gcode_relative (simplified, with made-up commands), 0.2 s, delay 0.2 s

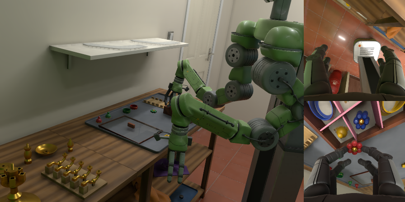R 365 -503 82, 21 10 -97, -44 90 -1, 31, tips 18 -22 147, 18 24 147, -18 17 145, -18 -17 145. L 363 217 87, 0 0 -100, 0 -100 0, 126, tips 18 74 147, 18 -74 147, -18 -74 147, -18 74 147. Base. Camera 470 1127 657, 1 -95 -33, -99 -4 11

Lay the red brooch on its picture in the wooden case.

T1 G91 G1 X-36.5 Y-7.2 Z-0.1 A-0.1 B0.0 C-8.2 S15.9
